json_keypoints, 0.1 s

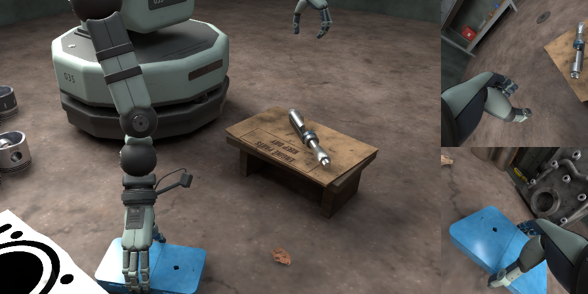R 526 -461 25, 18 8 -98, 50 -86 2, 81, tips 13 -22 97, 17 97 100, 3 97 102, -11 97 100. L 460 174 306, -2 -10 -99, -97 -24 5, 47, tips 13 -9 104, 17 -69 105, 3 -69 105, -10 -69 103. Camera 970 -806 624, -54 66 -53, 77 64 0
{"right": {"points": [504.6, -470.9, 143.1, 500.2, -418.1, 24.3, 551.0, -504.9, 26.4], "thumb": [13.2, -21.7, 96.6], "index": [16.9, 96.8, 100.4], "middle": [2.7, 96.7, 101.8], "ring": [-10.6, 96.9, 99.7]}, "left": {"points": [462.6, 185.6, 425.4, 427.5, 165.9, 307.5, 492.2, 181.7, 304.5], "thumb": [13.0, -9.4, 104.3], "index": [17.4, -68.6, 104.9], "middle": [3.4, -68.9, 105.2], "ring": [-10.0, -68.6, 102.5]}}

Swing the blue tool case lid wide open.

{"right": {"points": [504.4, -470.2, 141.5, 499.8, -417.4, 22.6, 550.6, -504.3, 24.7], "thumb": [12.7, -26.7, 93.0], "index": [17.4, 100.9, 97.4], "middle": [3.2, 102.3, 97.8], "ring": [-10.1, 99.8, 96.6]}, "left": {"points": [462.6, 185.3, 425.4, 427.6, 165.5, 307.6, 492.2, 181.3, 304.6], "thumb": [13.1, -9.7, 104.3], "index": [17.3, -68.6, 104.9], "middle": [3.7, -69.7, 105.1], "ring": [-9.9, -68.8, 102.5]}}
